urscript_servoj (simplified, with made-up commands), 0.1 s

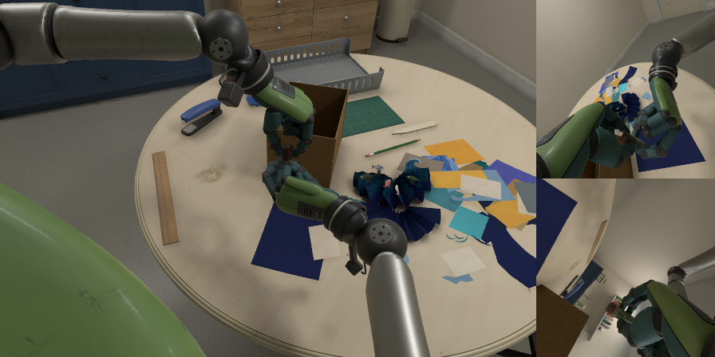R joints 14 13 -27 96 95 -44 -163, 541 53 195, 82 57 1, -57 82 -2, 12, tips 16 38 122, 24 65 125, 6 64 125, -10 43 56, -22 41 51. L joints 82 39 -89 100 83 -53 -2, 541 58 235, 1 6 -100, -45 89 5, 3, tips 15 -35 124, 16 -61 125, 7 -44 63, -10 -41 57, -22 -41 52. Camera 73 -160 677, 62 34 -70, 47 -88 -1
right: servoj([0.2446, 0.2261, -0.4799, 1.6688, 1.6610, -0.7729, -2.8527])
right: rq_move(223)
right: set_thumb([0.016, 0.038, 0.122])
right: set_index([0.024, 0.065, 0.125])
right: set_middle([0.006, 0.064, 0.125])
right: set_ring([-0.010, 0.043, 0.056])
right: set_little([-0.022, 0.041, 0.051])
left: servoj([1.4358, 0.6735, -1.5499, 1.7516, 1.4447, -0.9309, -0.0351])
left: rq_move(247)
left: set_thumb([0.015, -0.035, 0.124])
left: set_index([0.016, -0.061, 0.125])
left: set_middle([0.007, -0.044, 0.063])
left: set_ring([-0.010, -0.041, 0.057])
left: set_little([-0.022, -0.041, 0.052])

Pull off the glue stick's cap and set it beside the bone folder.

right: servoj([0.2426, 0.2263, -0.4819, 1.6611, 1.6586, -0.7746, -2.8558])
right: rq_move(255)
right: set_thumb([0.019, 0.065, 0.109])
right: set_index([0.022, 0.051, 0.121])
right: set_middle([0.005, 0.048, 0.118])
right: set_ring([-0.011, 0.043, 0.056])
right: set_little([-0.021, 0.041, 0.051])
left: servoj([1.4497, 0.6718, -1.5397, 1.7529, 1.4577, -0.9456, -0.0340])
left: rq_move(255)
left: set_thumb([0.019, -0.067, 0.109])
left: set_index([0.021, -0.029, 0.109])
left: set_middle([0.007, -0.045, 0.063])
left: set_ring([-0.010, -0.042, 0.056])
left: set_little([-0.022, -0.042, 0.051])
